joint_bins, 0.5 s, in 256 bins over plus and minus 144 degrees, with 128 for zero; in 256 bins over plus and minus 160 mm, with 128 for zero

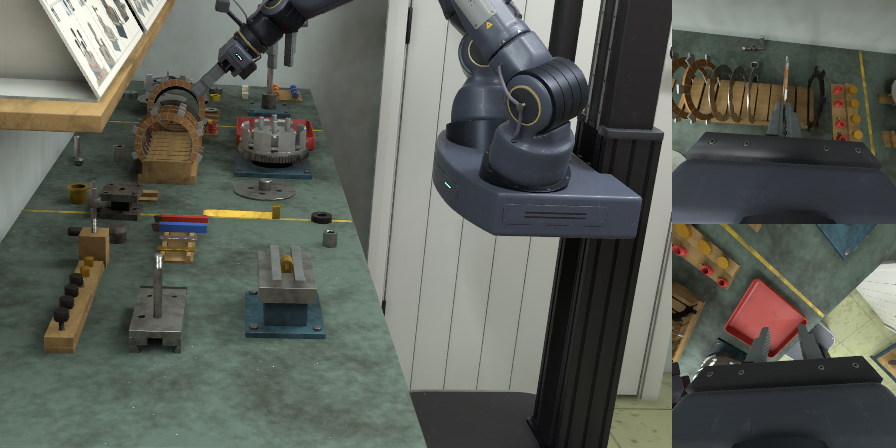R joints 17 24 21 89 -31 72 59, 485 -280 157, 0 0 -100, -72 -69 0, 40. L joints -53 63 -32 71 -29 26 58, 652 -95 129, 71 -1 -71, -1 -100 0, 2. Torso joints 503. Base. Camera 607 1759 507, -12 -94 -33, -99 11 7

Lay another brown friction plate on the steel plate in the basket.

128 128 128 128 128 128 128 93 118 115 124 144 125 124 136 0 128 128 128 128
